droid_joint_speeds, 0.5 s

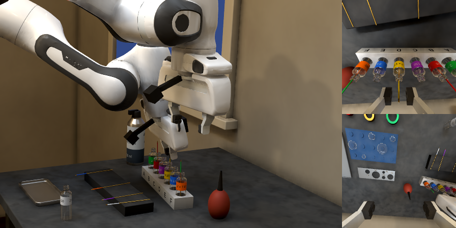R joints 5 0 4 114 0 67 9, 607 -275 1106, 0 0 -100, 0 100 0, 80. L joints 26 42 8 76 -12 51 24, 727 -43 963, 21 -5 -98, 24 97 0, 22. Camera -81 -1177 1382, 56 79 -22, 82 -57 4

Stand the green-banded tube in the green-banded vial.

[0.00, 0.00, 0.00, 0.00, 0.00, 0.00, 0.00, 0.00, 0.16, 0.07, 0.00, -0.27, -0.03, 0.18, 0.13, 0.72]
